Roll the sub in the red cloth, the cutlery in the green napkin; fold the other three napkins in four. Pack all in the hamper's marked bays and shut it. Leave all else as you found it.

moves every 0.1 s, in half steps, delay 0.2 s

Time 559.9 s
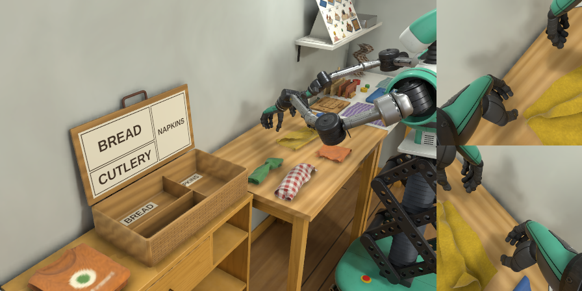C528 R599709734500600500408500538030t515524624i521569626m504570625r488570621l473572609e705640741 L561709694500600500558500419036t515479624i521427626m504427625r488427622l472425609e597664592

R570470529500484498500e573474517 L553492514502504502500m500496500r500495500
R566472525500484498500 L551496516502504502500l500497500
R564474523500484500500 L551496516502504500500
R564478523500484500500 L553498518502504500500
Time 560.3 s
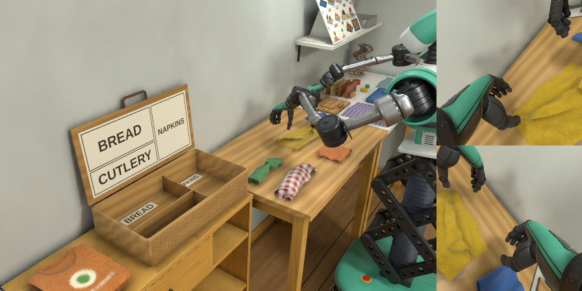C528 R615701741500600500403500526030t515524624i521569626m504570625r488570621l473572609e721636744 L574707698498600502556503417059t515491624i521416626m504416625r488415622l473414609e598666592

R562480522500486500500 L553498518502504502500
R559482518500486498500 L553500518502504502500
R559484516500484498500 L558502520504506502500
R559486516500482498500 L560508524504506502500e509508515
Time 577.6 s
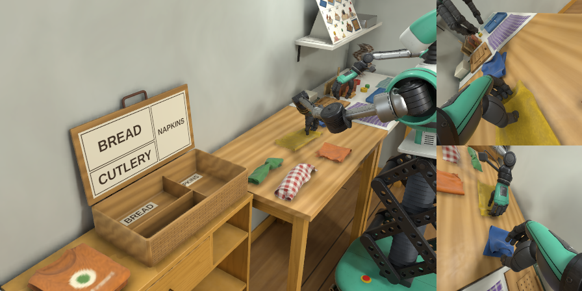C528 R653693748500600500401500485030t515524624i521569626m504570625r488570621l473572609e757632738 L608724714498600498433498426036t515479624i521428625m504428625r487428622l472427609e608664619

L493508492t499497500i500503500r500506500l500505500
L493508492t499497500i500503500m500504500r500506500l500505500
L493508492t500496500i500503500m500504500r500506500l500505500
L495508492t500496500m500504500r500506500l500505500
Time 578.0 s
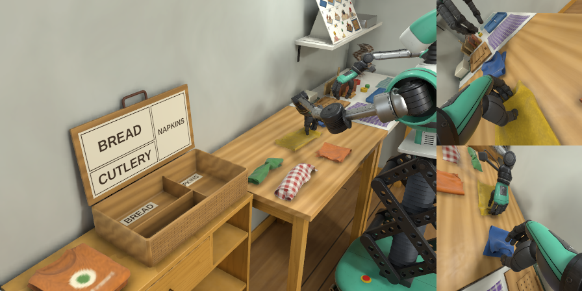C528 R653693748500600500401500485030t515524624i521569626m504570625r488570621l473572609e757632738 L607724713498600498433498426029t515475624i521430625m504433625r487436622l472433609e607664618

L495508492t500496500i500503500m500504500r500506500l500505500
L493508492t500496500m500504500r500506500l500505500
Lt500496500m500504500r500506500l500505500
L494508494t500496500i500502500m500504500r500506500l500505500
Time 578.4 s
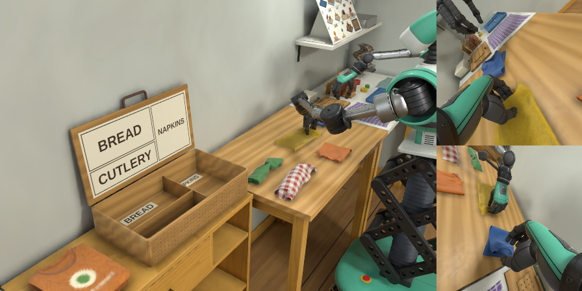C528 R653693748500600500401500485030t515524624i521569626m504570625r488570621l473572609e757632738 L606724712498600498433498426020t515470624i521433625m504438625r487444622l472439609e607665617

L495508492t500496500i500502501m500504501r500506499l501505500
L496508494t500496500i500502501m500504500r500506499l501505500
Lt500496500i500503500m500505500l500505500
Lt500495500i500504500m500505500r500502500l500505500
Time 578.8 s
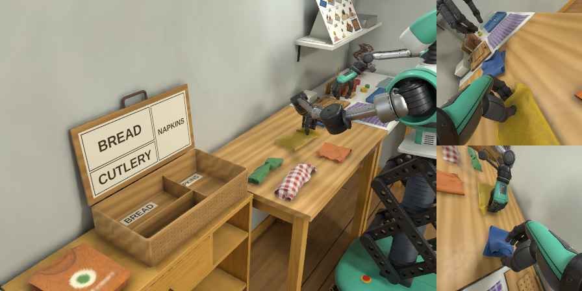C528 R653693748500600500401500485030t515524624i521569626m504570625r488570621l473572609e757632738 L605724712498600498433497426011t515466624i521436625m504443625r487452621l473447609e607665617

Lt500495500i500504500m500505500
Lt500495500i500503500m500505500
Lt500495500i500504500m500505500
Lt500494500m500506500
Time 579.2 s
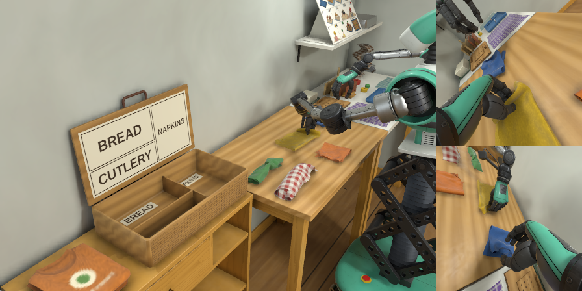C528 R653693748500600500401500485030t515524624i521569626m504570625r488570621l473572609e757632738 L605724712498600498433497426002t515462625i521441625m504448626r487453621l472451609e607665617

Lt500498499i500504500m500501499
Li500505500m500500499
Li500506500
Li500506500
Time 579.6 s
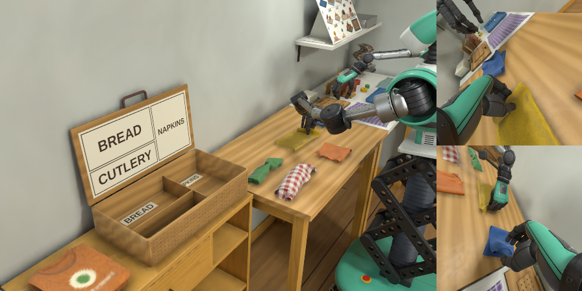C528 R653693748500600500401500485030t515524624i521569626m504570625r488570621l473572609e757632738 L605724712498600498433497426001t515462625i521443626m504449626r487453621l473451609e607664617

Lt500490497i500504498m500503499
Lt502478492i499508495m500506497
L498504494500500500500t503469487i499513493m501509496
L496492494502500498500t503470486
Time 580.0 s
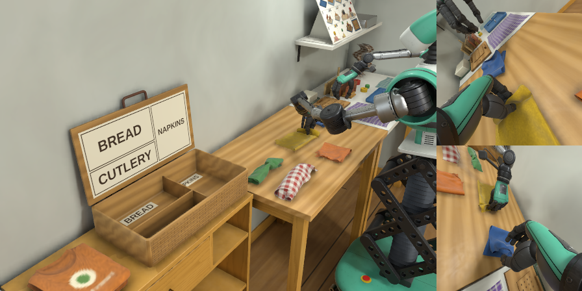C528 R653693748500600500401500485030t515524624i521569626m504570625r488570621l473572609e757632738 L605724712498600498433497426000t516459624i521445625m503449626r487453621l473451609e607665617

L496482494
L496474494502500496500m500509495
L498472494504500496500
L498472496e487490487
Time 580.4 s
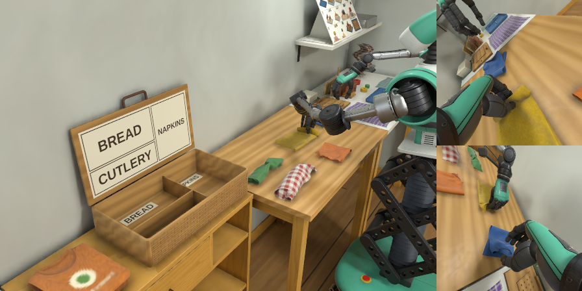C528 R653693748500600500401500485030t515524624i521569626m504570625r488570621l473572609e757632738 L605721711500600499433499426000t516458624i521444626m504449626r487453621l473451609e605664615

L498472496504500498500e487488489
L496472496504500496500
L498478496
hold
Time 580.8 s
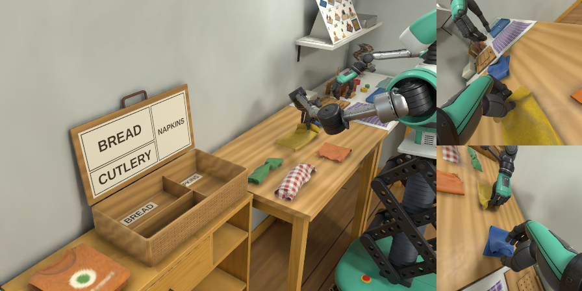C528 R653693748500600500401500485030t515524624i521569626m504570625r488570621l473572609e757632738 L604714710502600503433504426000t516458624i521444626m503450625r487453621l473451609e603662612

hold
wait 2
L500498498
L493490492506500496500
L485480485509502491500
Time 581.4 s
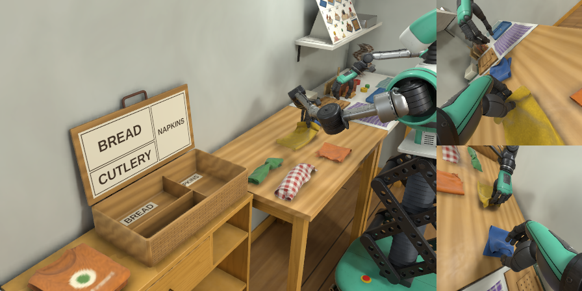C528 R653693748500600500401500485030t515524624i521569626m504570625r488570621l473572609e757632738 L604714710503600502433504426000t516458624i521444626m503450625r487453621l473451609e603662612

L480478479511502489500
L480478479513502489500
L480486479513502489500
L481490481511502489500
